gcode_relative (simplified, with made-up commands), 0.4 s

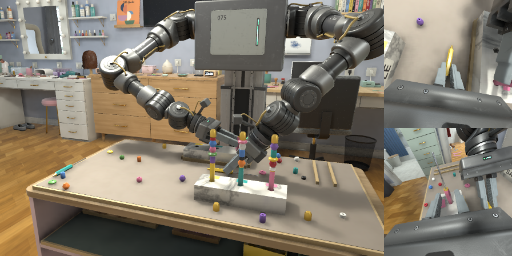R 423 60 83, 1 94 -33, 100 -1 0, 32. L 522 59 29, -1 -64 -77, -100 1 0, 12. Base. Camera 1299 206 355, -92 -31 -25, -32 95 0

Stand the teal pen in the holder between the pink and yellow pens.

T1 G91 G1 X21.9 Y-56.2 Z6.5 A-2.1 B0.0 C-5.7 S31.6
T2 G91 G1 X-1.5 Y-2.7 Z64.5 A1.0 B-0.1 C1.2 S8.6
